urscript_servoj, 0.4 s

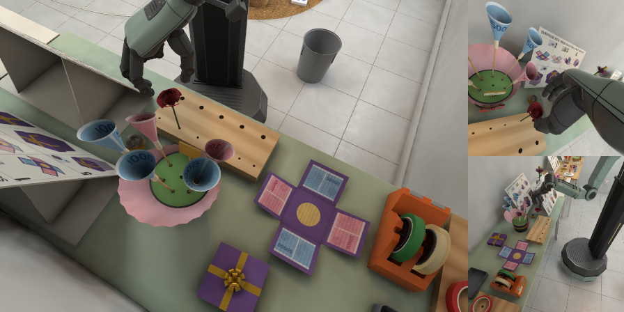R joints -13 12 106 -37 -103 62, 584 1 967, 0 0 -100, 47 -88 0, 56, tips 19 18 149, 31 94 150, 8 94 150, -13 48 80. Torso joints 749. Camera 944 165 1369, -46 -2 -89, -11 99 4
servoj([-0.2302, 0.2039, 1.8448, -0.6403, -1.7992, 1.0776])
rq_move(130)
set_thumb([0.019, 0.018, 0.149])
set_index([0.031, 0.094, 0.150])
set_middle([0.008, 0.094, 0.150])
set_ring([-0.013, 0.048, 0.080])
set_torso([0.749])

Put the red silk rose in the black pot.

servoj([-0.2239, 0.1726, 1.7339, -0.6256, -1.6863, 1.1624])
set_thumb([0.020, 0.018, 0.149])
set_ring([-0.013, 0.049, 0.079])
